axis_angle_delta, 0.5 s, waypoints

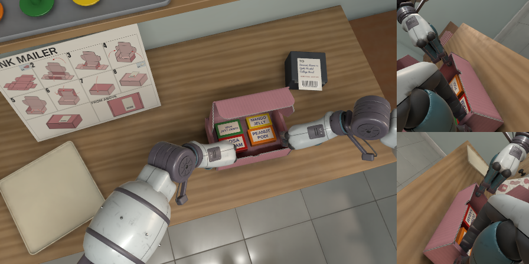R 774 -130 88, 27 3 -96, 6 100 5, 0, tips 21 46 153, 24 71 155, 8 56 78. L 791 101 90, 26 -8 -96, 9 99 -6, 0, tips 21 -44 153, 24 -69 155, 9 -55 78. Camera 619 225 1007, 26 -10 -96, -29 -96 2

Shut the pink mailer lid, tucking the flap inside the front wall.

right position: -1.2 0.1 -1.7; rotation: -0.07 -1.00 0.00 8.4; gripper: 0.0; thumb: 0.0 0.3 -0.1; index: 0.0 -0.3 -0.1; middle: 0.0 0.0 0.0
left position: -1.2 0.1 -1.6; rotation: -0.14 -0.99 0.01 8.5; thumb: 0.0 -0.3 -0.1; index: 0.0 0.3 -0.1; middle: 0.0 0.0 0.0
